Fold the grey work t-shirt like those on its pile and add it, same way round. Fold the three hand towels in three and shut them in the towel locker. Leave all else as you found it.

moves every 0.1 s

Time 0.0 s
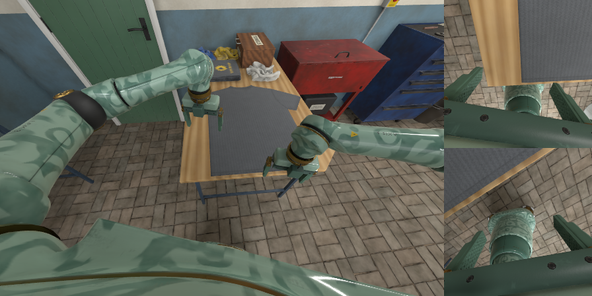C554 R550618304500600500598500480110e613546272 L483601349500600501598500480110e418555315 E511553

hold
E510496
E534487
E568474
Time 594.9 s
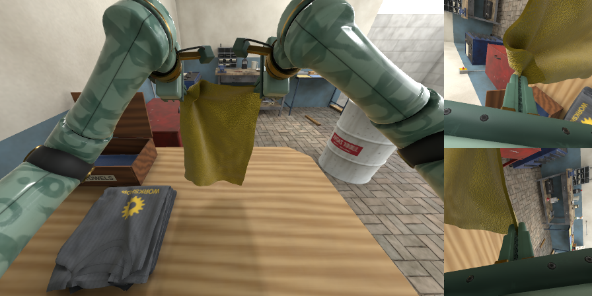C537 R526529361492557582500418557003e588536297 L471530361501557582500582443002e421550303 E500536

R508504523500501499500 L503511523
R508507518 L502514518501502499500
R506508511501501499500 L502515510501502499500
R504510505501501499500 L501517505500502499500
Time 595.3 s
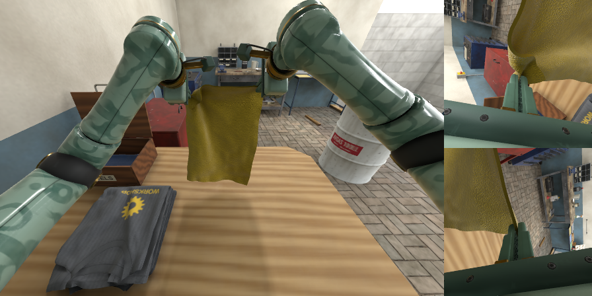C537 R529532369493558582500418558003e588538297 L473536369504557582500582443002e422555302 E500536

R502515498500501499500 L501520498
R501521492 L500524492
R500527485499500500500 L500527485499500500500
R500529480498500500500 L500528481498500500500
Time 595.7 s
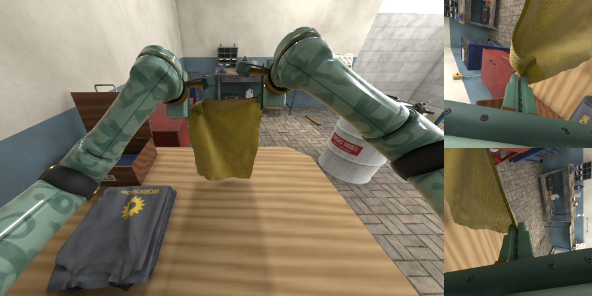C537 R529541366495558582500418558003e591543296 L473546366505558582500582442002e419562300 E500536

R501531475495500499500 L500529475495500500500
R501531470492500499500 L500529470493500500500
R500529466491500499500 L500528466492500500500
R500529464491500499500 L501528464491500500500
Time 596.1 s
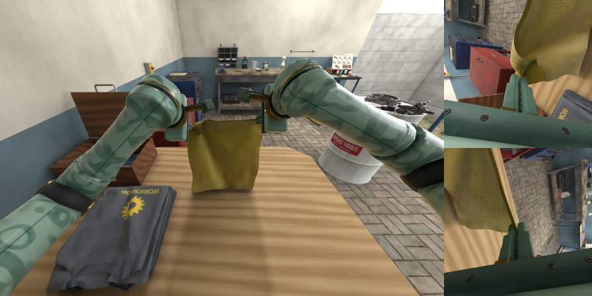C537 R529554354495564576500423564003e596547294 L473558354506564577500577436002e415569296 E500536

R500527467490500500500 L501526467490500501500e485495497
R501526470489500500500 L500525470489500501500e482489498
R500524472488500499500 L499524472488500500500e483487498
R500523472488500499500 L499523473489500500500e483484498
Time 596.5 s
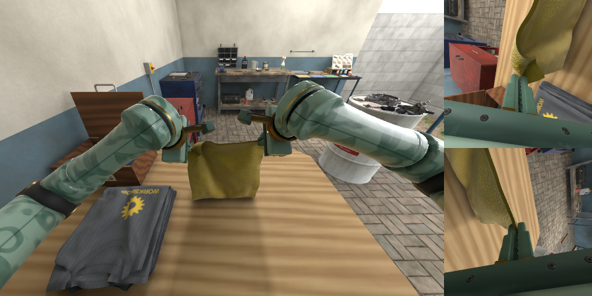C537 R529565341495574567500433574003e599548292 L473570341505574567499567426002e408567295 E500536

R500523472489500500500 L500523473489500500500
R501523473489500500500 L500523473488500500500
R501524473487500500500 L500523472487500500500
R500524473486500500500 L500523472487500500500
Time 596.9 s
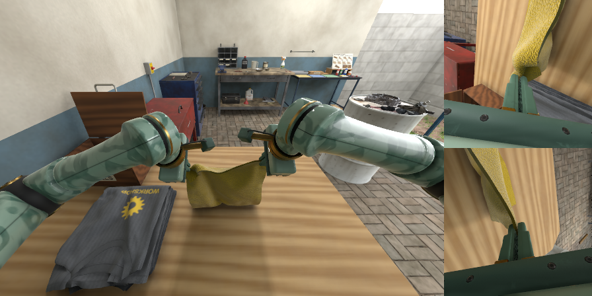C537 R529575330495584554500446584003e601548290 L473580329505584554499554416002e403563294 E500536

R500525472486500499500e500506499 L500523473486500500500
R500524472486500499500 L500524473486500500500
R500524474486500500500 L500524473486500500500
R500524475486500500500 L500524474486500500500e498509496
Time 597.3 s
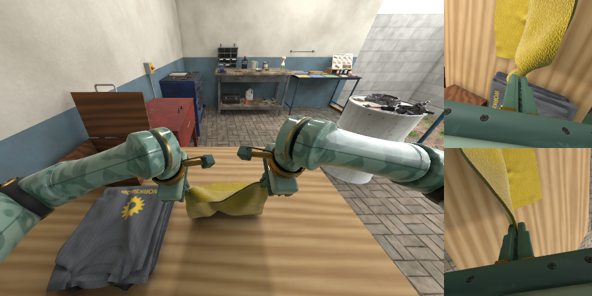C537 R529586318495593536500464593003e602550290 L472590318505593536499537407002e401564292 E500536

R500523476486500500500 L501523476486500499500
R500522477486500500500 L501523477486500500500
R500523477486500500500 L500522477486500500500
R501522478487500500500 L500522478487500500500
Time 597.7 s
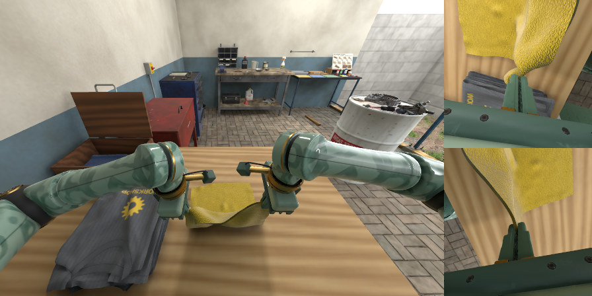C537 R529596308495598517500483599003e602554289 L473601308505598517499517401002e401568291 E500536

R500522479487500500500 L500522479487500500500
R500520482487500500500 L500520481487499500500e500515493
R500512489492500500500 L500512488492500500500e500511495
R500504495497500500500 L500504496497500500500
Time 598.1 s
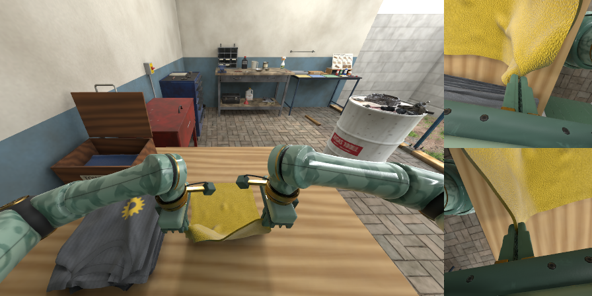C537 R529604301495600501500499600003e602558288 L473609301505600501500501400002e401574288 E500536

hold
hold
hold
hold
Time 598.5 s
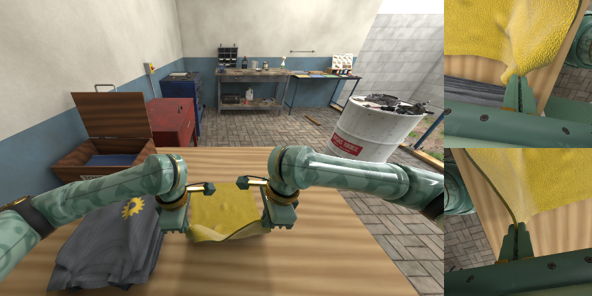C537 R529604301495600500501500600003e602559288 L473609301505600500500500400002e401573288 E500536

hold
L500500500
hold
hold
R500499500499500500500
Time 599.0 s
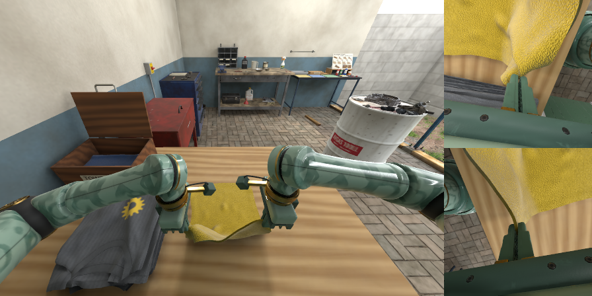C537 R529604301495600501501499600003e602559288 L473609301505600500500500400002e401574288 E500536

hold
R501506500498499500500 L500506498498499500500
R504517501496498500500 L500517496495498500500
R505524504494497500500 L501525495494497499500
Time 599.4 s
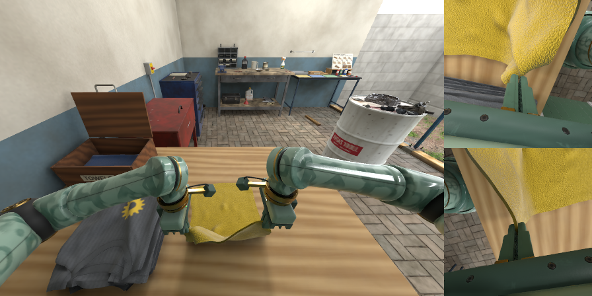C537 R530608301495600497499503600003e603561287 L473612300505600497501497400002e401576287 E500536

R505525507493496500500 L502526496493496499500
R503525511493497500500e496521496 L501525499493497500500
R503524516493499500500 L501524505493499500500
R502524521494500500500 L500524511493500499500
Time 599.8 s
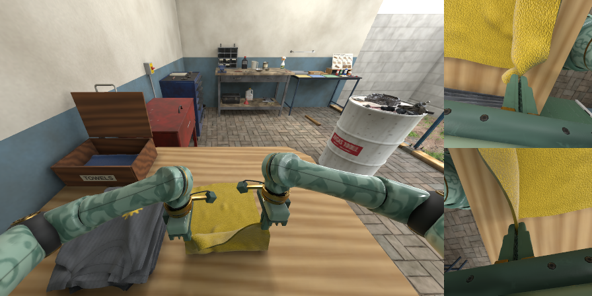C537 R532619306495599486495514599003e601569286 L473623301506599487505486401002e403583284 E500536

R501524524494500500500 L500523517493500499500e511516495
R501524526494500500500 L500522519494500499500
R502525526494500500500 L500521519495500500500
R501524526495500500500 L501519519496499500500
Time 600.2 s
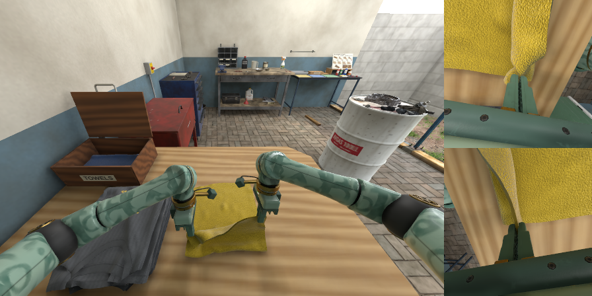C537 R533629316495597475495524597003e594574288 L473633308506597477504476403002e408588283 E500536

R500523525495500499500 L501517519496499500500
R500521524496500499500 L500515517497500500500
R500520523497500500500 L499514516498500499500
R499518521498500500500 L500513515498500499500
